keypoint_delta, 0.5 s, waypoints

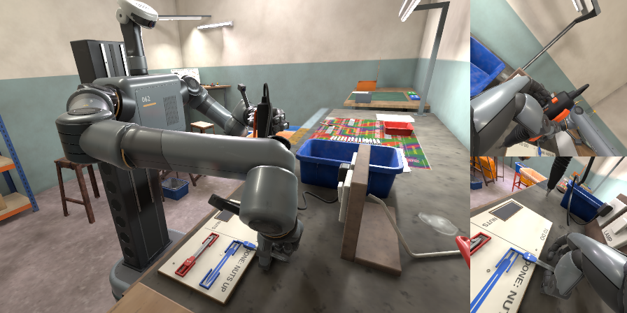R 56 371 376, -13 99 3, 56 5 83, 10, tips 17 28 108, 26 65 109, 6 44 75, -13 41 67. L 67 148 595, -30 2 -95, -95 1 30, 40, tips 16 -18 124, 26 -75 124, 6 -75 125, -13 -39 59. Base. Camera 370, -2 37 93, 100 5 0

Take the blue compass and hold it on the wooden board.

R500494501505501507495500493t500505500i500492500m500500500r500500500 L500499500514500496485500505t503481497i499510498m500508498r500499500 B500500500
